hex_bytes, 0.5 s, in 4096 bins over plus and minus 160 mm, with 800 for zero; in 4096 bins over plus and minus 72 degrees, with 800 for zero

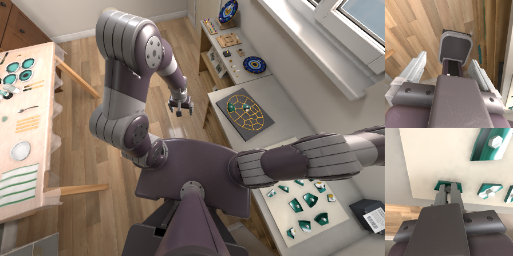R 399 799 63, -1 100 0, 61 0 -80, 12. L -59 628 346, 0 100 0, 99 0 -17, 94. Base. Camera 1593, 0 93 36, 100 0 0

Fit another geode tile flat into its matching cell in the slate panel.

8177DB6A28017FC7E4FFF800800800800800800000800800800
